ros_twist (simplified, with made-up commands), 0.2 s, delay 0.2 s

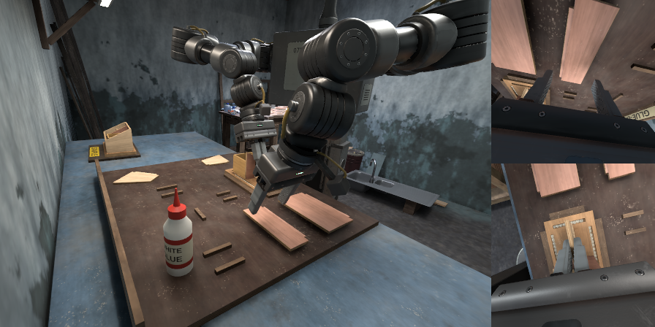R 474 44 74, 12 41 -91, 95 -30 0, 5. L 626 166 65, -12 -40 -91, 96 -29 0, 67. Base. Camera 990 380 292, -75 -57 -33, -62 78 5

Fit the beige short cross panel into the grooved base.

right_twist: {linear: {x: 0.000, y: 0.000, z: -0.005}, angular: {x: 0.00, y: 0.00, z: 0.00}}
right_gripper: {position: 0.000}
left_twist: {linear: {x: 0.000, y: 0.000, z: 0.000}, angular: {x: 0.00, y: 0.00, z: 0.00}}
left_gripper: {position: 0.067}
cmd_vel: {linear: {x: 0.000, y: 0.000}, angular: {z: 0.00}}
